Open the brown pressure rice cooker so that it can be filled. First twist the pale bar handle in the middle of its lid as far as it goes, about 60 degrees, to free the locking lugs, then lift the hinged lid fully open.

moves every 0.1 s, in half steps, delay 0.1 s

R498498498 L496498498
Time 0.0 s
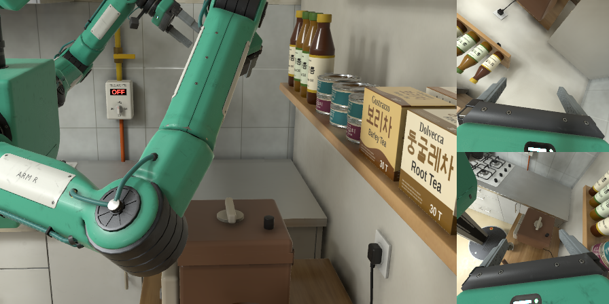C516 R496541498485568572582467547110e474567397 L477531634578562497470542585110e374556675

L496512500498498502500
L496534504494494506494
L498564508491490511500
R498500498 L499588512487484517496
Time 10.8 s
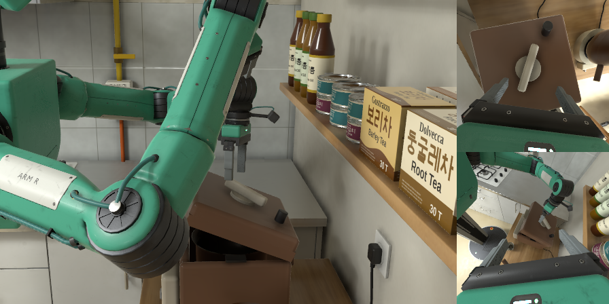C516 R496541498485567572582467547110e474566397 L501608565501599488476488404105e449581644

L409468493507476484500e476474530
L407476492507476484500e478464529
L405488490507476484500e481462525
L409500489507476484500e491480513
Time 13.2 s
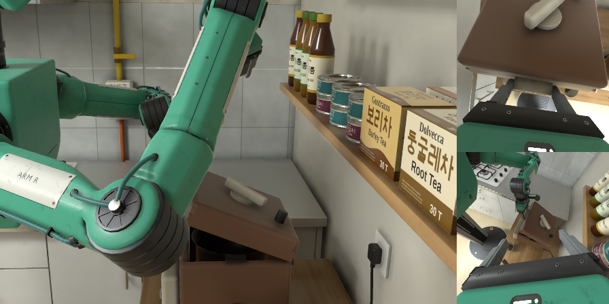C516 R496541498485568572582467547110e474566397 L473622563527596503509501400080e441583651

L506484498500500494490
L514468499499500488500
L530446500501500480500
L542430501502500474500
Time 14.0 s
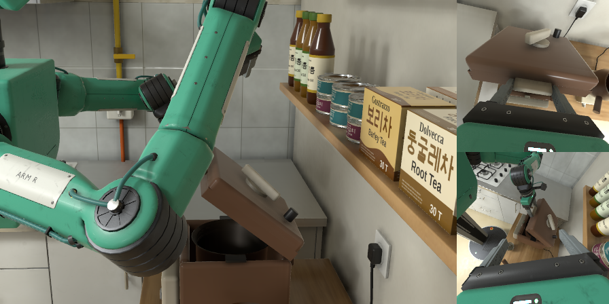C516 R496541498485568572582467547110e474566397 L490601564553584505508500400080e444573651

L588424505504500460500
L592432504504498460500
L597438506504498460500e510488491
L598446504504500460500e508492494
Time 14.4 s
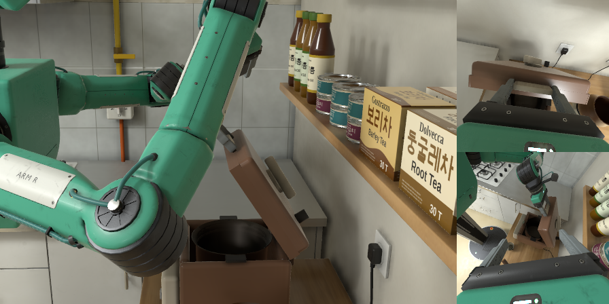C516 R496541498485568572582467547110e474566397 L509587566573568506508500400080e446569650

L601454506505498458500e511502489
L603462506504498460500e511514489
L605470506504498460500e515516483
L603478506504498462500e515518483
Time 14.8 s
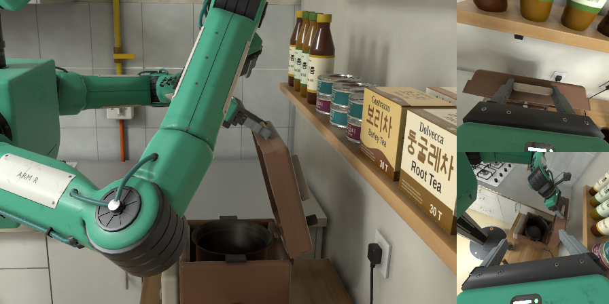C516 R496541498485568572582467547110e474566397 L531580568588547507508500400079e448570648

L590486505504498464500e517524479
L574490504502500472500e513522483
L558494501501500480500e515518481
L544496499501498486500e513512485
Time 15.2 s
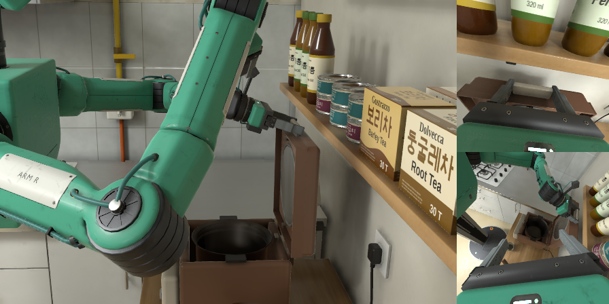C516 R496541498485568572582467547110e474566397 L548579569595530508508500400079e450574645

L528496500
L518496499
L508494498
hold
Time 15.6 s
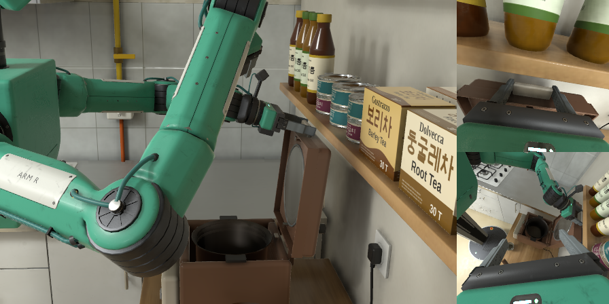C516 R496541498485568572582467547110e474566397 L553579569596527508508500400080e451575644

hold
hold
L502494498500500496521
hold
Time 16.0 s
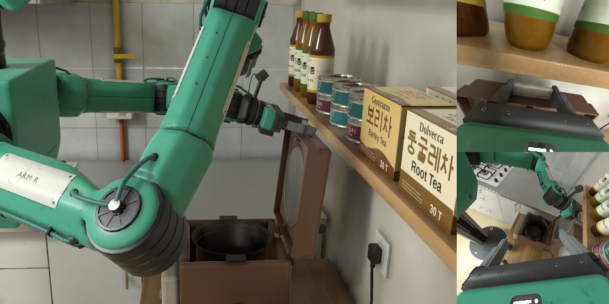C516 R496541498485568572582467547110e474566397 L553579569596527508508500400081e451575644

hold
hold
L482498499500498502509
L462496498500498506500
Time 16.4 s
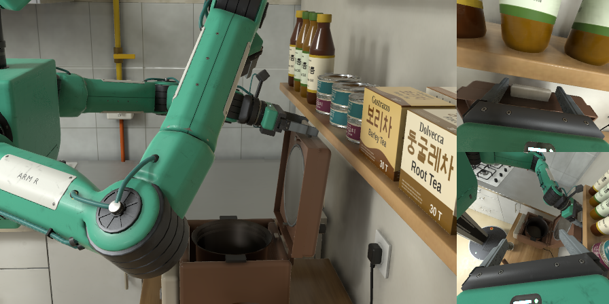C516 R496541498485567572582467547110e474566397 L551579569596527509509500400110e452575644

L436492496501500510500
L409490493499500514500e483482521
L395488492497500518500
L391488492499500520500
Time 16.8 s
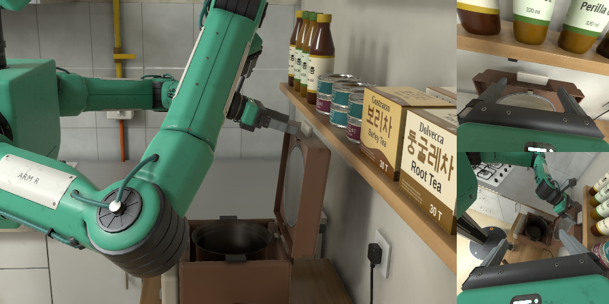C516 R496541498485567572582467547110e474567397 L535577568593536508509500400110e448572648

L391486492499500520500e489478513
L391486491499500520500e492472508
L403486492499500518500
L424488495499500514500
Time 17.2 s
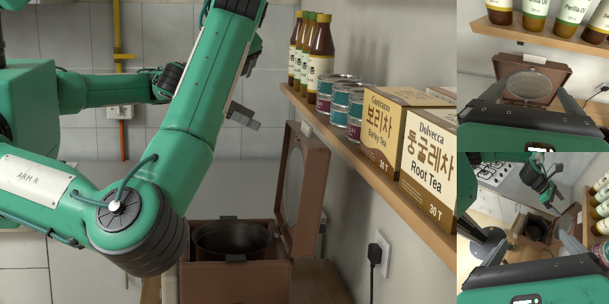C516 R496541498485567572582467547110e474566397 L513574566587548507508501400110e446567650

L452492497498500508500
L478496497
L494498498500498502500
hold
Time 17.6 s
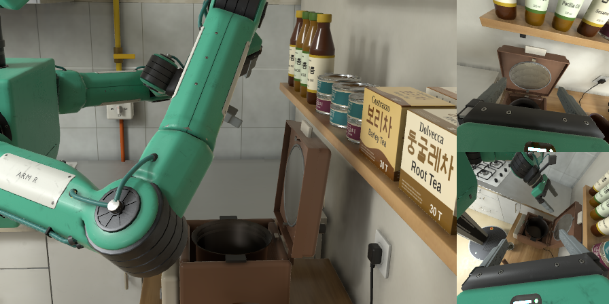C516 R496541498485567572582467547110e474566397 L507573565586551508509500400110e446566650

L498498500
hold
hold
hold
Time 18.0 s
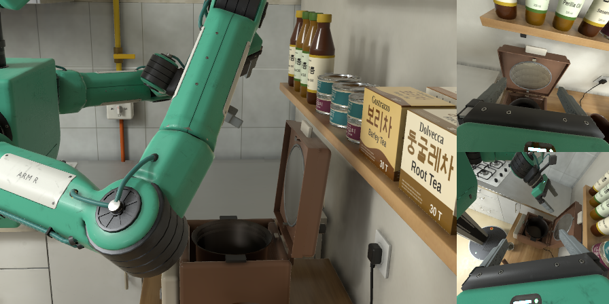C516 R496541498485567572582467547110e474566397 L507573565585552508509500400110e446566650

hold
hold
hold
hold
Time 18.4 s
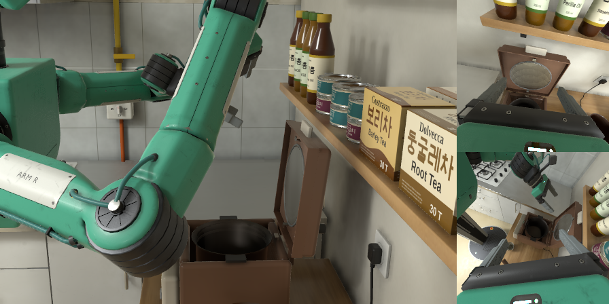C516 R496541498485567572582467547110e474566397 L507573565585552508509500400110e446566650

hold
hold
hold
hold
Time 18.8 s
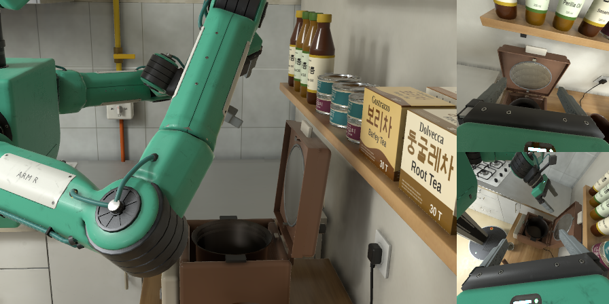C516 R496541498485567572582467547110e474566397 L507573565585552508509500400110e446566650

hold
hold
hold
hold
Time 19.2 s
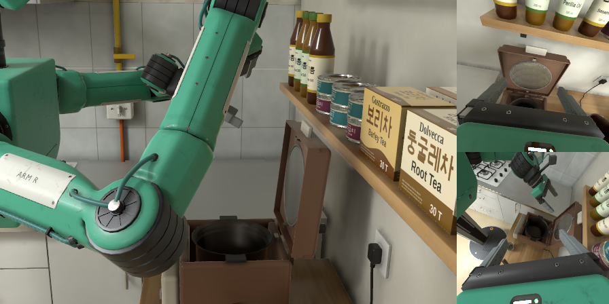C516 R496541498485567572582467547110e474566397 L507573565585552508509500400110e446566650

done
